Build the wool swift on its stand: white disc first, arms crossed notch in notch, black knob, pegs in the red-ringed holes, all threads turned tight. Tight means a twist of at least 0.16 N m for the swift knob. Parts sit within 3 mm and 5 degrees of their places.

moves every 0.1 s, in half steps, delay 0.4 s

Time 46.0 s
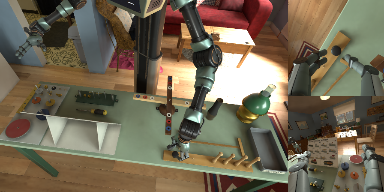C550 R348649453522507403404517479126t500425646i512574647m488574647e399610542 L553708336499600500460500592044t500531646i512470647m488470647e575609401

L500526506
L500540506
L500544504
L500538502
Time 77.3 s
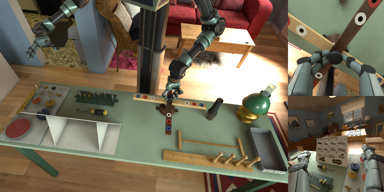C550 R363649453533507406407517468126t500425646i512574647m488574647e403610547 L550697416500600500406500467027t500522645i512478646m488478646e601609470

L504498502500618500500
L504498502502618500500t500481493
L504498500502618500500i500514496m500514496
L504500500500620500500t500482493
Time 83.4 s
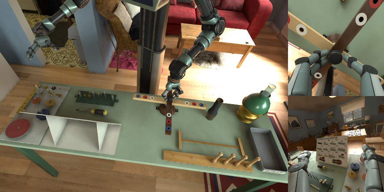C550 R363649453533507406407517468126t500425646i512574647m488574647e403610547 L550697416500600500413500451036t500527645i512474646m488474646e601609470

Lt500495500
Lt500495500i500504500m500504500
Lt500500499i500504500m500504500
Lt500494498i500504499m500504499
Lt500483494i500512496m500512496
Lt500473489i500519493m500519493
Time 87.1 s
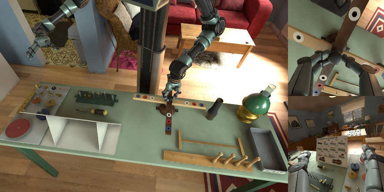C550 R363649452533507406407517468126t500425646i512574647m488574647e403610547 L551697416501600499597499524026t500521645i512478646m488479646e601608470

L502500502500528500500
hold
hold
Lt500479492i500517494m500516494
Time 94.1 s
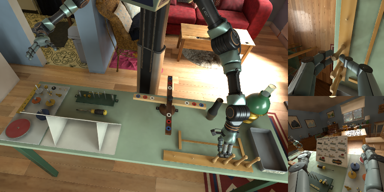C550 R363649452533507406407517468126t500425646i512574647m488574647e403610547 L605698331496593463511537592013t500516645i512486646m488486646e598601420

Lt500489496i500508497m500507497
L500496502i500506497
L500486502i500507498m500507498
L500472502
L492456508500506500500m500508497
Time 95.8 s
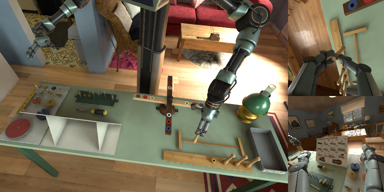C550 R363649452533507406407517468126t500425646i512574647m488574647e403610547 L574679351485593466540537584008t500514645i512488646m488488646e617577424

L421478582500522502500
L425480584500522500500
L427482584500522500500
L429482584502522500500
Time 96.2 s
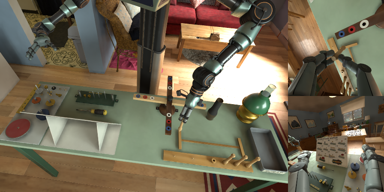C550 R363649452533507406407517468126t500425646i512574647m488574647e403610547 L556674366480593469553537577008t500514645i512488646m488488646e618572423

L431484588502524500500
L431484592500524502500
L435488593500524502500
L437490595500524500500
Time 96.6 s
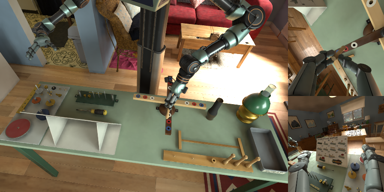C550 R363649452533507406407517468126t500425646i512574647m488574647e403610547 L541671383475593473564537568008t500514645i512488646m488488646e618581432

L439492597500526500500
L440498599502528500500
L449508591502528500500
L464522564500524500500
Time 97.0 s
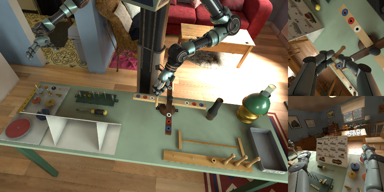C550 R363649452533507406407517468126t500425646i512574647m488574647e403610547 L527668401471593477574537556008t500514645i512488646m488488646e611600455

L484532533500516500500
L498530508
L504520498
hold
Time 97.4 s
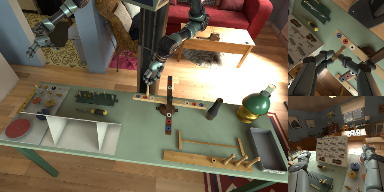C550 R363649453533507406407517468126t500425646i512574647m488574647e403610547 L515668420467593483584537541008t500514645i512488646m488488646e586612489

L502502500
hold
hold
hold
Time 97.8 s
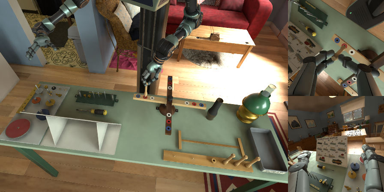C550 R363649452533507406407517468126t500425646i512574647m488574647e403610547 L514674422467593485586536537008t500514645i512488646m488488646e578612496

hold
hold
hold
hold
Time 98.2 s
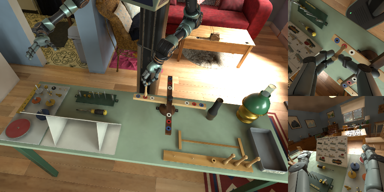C550 R363650453533507406407517468126t500425646i512574647m488574647e403610547 L513674423467593485585536537008t500514645i512488646m488488646e578612496

hold
L502500498502502502500
L502502496504502504500
L504506496
L504508498
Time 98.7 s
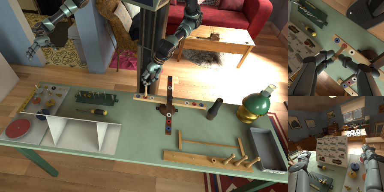C550 R363649453533507406407517468126t500425646i512574647m488574647e403610547 L514674422467593485585537537008t500514645i512488646m488488646e578612496

L502508500
L500506500
L500506500
L502506500
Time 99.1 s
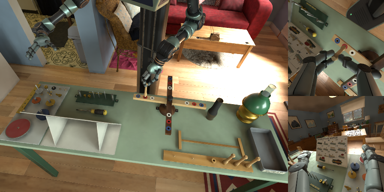C550 R363649453533507406407517468126t500425646i512574647m488574647e403610547 L514675422465593487585537537008t500514645i512488646m488488646e581612493

L504508500
L504510500
L502512500
L502512500
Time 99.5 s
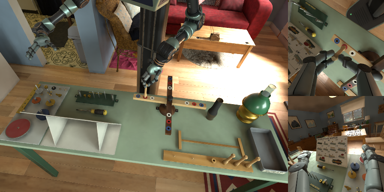C550 R363649453533507406407517468126t500425646i512574647m488574647e403610547 L513676422465593487585537537008t500514645i512488646m488488646e581613493

L502510500
L502508500
hold
hold
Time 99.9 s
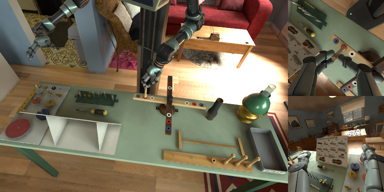C550 R363649453533507406407517468126t500425646i512574647m488574647e403610547 L514679422465593487585537537008t500514645i512488646m488488646e581613493

hold
Lt500494498i500505498m500505498
Lt500499500i500501500m500501500
L502498500t500501500i500499500m500499500
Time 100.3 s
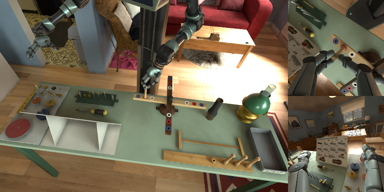C550 R363649453533507406407517468126t500425646i512574647m488574647e403610547 L514680422465593487585537537009t500514645i512488646m488488646e580613493

L502496500t500502500i500497500m500497500
L502494500t500503500i500496500m500496500
L502484500t500505500i500494500m500494500
L504472498500498500500t500507500i500492500m500492500
L508454494500492500500m500494500
L515448485500484500500
L528458463500474500500
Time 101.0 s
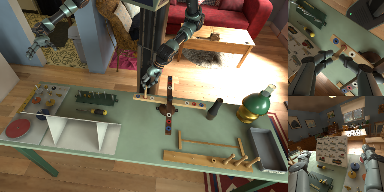C550 R363649453533507406407517468126t500425646i512574647m488574647e403610547 L513679422465593487585537537015t500517645i512485647m488485647e580613493

L541476444500466500500
L550494435500464502500
L550504433498462502500
L550510435498462500500
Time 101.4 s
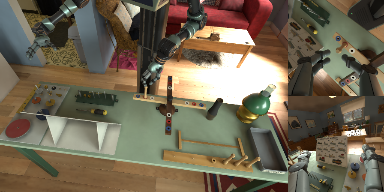C550 R363649453533507406407517468126t500425646i512574647m488574647e403610547 L515670420466593484582537543028t500523645i512478647m488478647e584612492

L541510444498464500500
L530508460498470500500
L517504477498478500500
L511500491
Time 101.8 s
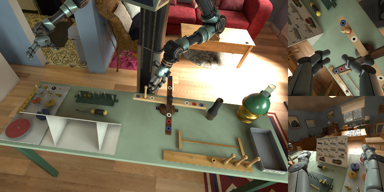C550 R363649452533507406407517468126t500425646i512574647m488574647e403610547 L525669406471593475568538563028t500523645i512478647m488478647e602607472

hold
hold
L500500502
hold
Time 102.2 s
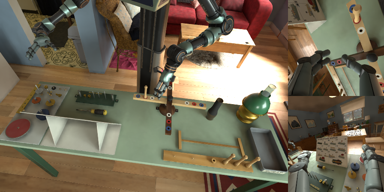C550 R363649452533507406407517468126t500425646i512574647m488574647e403610547 L530671398476592470555538574028t500523645i512478647m488478647e607604463

hold
B499502500
B494509500
B485521500
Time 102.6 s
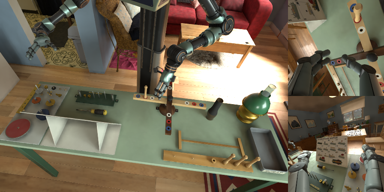C550 R363649453533507406407517468126t500425646i512574647m488574647e403610547 L531671398477592470555538574028t500523645i512478647m488478647e607603463

B475534500
B468545500
B465549499
B466548499
